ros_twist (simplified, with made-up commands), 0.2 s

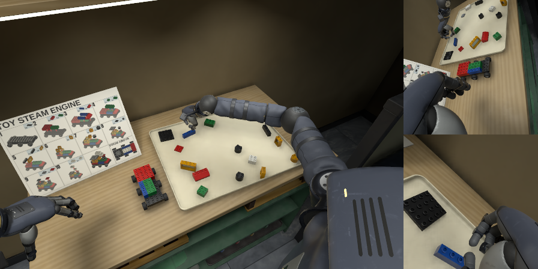R 630 -508 60, 5 -2 -100, 89 -45 5, 2, tips 18 34 106, 18 59 108, 7 43 74, -10 40 66, -21 39 59. L 614 131 254, 0 0 -100, 8 100 0, 96, tips 15 12 123, 21 -106 124, 4 -106 125, -13 -107 122, -28 -104 102. Base. Camera 216 192 818, 32 -63 -71, -89 -46 2

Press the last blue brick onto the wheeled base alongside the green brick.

right_twist: {linear: {x: -0.003, y: 0.000, z: -0.024}, angular: {x: -0.02, y: -0.01, z: 0.00}}
right_gripper: {position: 0.002}
right_thumb: {thumb_x: 0.000, thumb_y: 0.000, thumb_z: 0.000}
right_index: {index_x: 0.000, index_y: 0.000, index_z: 0.000}
right_middle: {middle_x: 0.000, middle_y: 0.000, middle_z: 0.000}
right_ring: {ring_x: 0.000, ring_y: 0.000, ring_z: 0.000}
right_little: {little_x: 0.000, little_y: 0.000, little_z: 0.000}
left_twist: {linear: {x: 0.000, y: 0.000, z: 0.000}, angular: {x: 0.00, y: 0.00, z: 0.00}}
left_gripper: {position: 0.096}
left_thumb: {thumb_x: 0.000, thumb_y: 0.000, thumb_z: 0.000}
left_index: {index_x: 0.000, index_y: 0.000, index_z: 0.000}
left_middle: {middle_x: 0.000, middle_y: 0.000, middle_z: 0.000}
left_ring: {ring_x: 0.000, ring_y: 0.000, ring_z: 0.000}
left_little: {little_x: 0.000, little_y: 0.000, little_z: 0.000}
cmd_vel: {linear: {x: 0.000, y: 0.000}, angular: {z: 0.00}}
